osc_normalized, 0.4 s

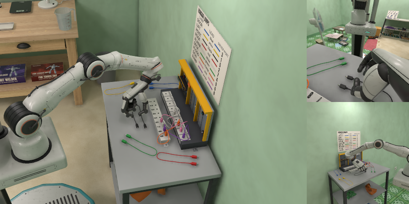R 599 66 842, -8 -48 -87, -99 17 0, 10, tips 24 44 154, 25 89 157, 9 61 105, -14 57 94, -30 55 85. Base. Camera 66 -1074 2033, 37 66 -65, 89 -45 4

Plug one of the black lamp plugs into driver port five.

[-0.032, -0.078, -0.049, 0.006, -0.001, 0.007, 0.85, 0.000, 0.000, 0.000, 0.000, 0.000, 0.000, 0.000, 0.000, 0.000, 0.000, 0.000, 0.000, 0.000, 0.000, 0.000, 0.000, 0.000, 0.000]
